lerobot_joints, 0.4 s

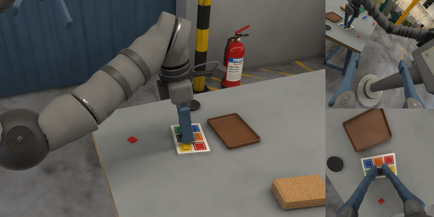R joints 55 19 -33 68 78 -127 -100, 693 -251 22, 17 -5 -98, -26 -97 0, 17. L joints 34 42 -15 111 -99 107 -57, 436 135 220, -15 -90 -41, -92 -3 40, 124. Camera 398 -817 516, 32 77 -56, 93 -38 0
{"right_j1.pos": 55.2, "right_j2.pos": 18.5, "right_j3.pos": -32.8, "right_j4.pos": 67.5, "right_j5.pos": 78.2, "right_j6.pos": -127.1, "right_j7.pos": -99.5, "right_grip.pos": 14, "left_j1.pos": 33.8, "left_j2.pos": 42.2, "left_j3.pos": -15.2, "left_j4.pos": 110.7, "left_j5.pos": -98.6, "left_j6.pos": 106.7, "left_j7.pos": -57.1, "left_grip.pos": 100}

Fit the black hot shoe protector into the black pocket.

{"right_j1.pos": 55.3, "right_j2.pos": 18.6, "right_j3.pos": -32.9, "right_j4.pos": 68.0, "right_j5.pos": 78.2, "right_j6.pos": -127.4, "right_j7.pos": -99.2, "right_grip.pos": 26, "left_j1.pos": 33.8, "left_j2.pos": 42.2, "left_j3.pos": -15.2, "left_j4.pos": 110.7, "left_j5.pos": -98.6, "left_j6.pos": 106.7, "left_j7.pos": -57.1, "left_grip.pos": 100}
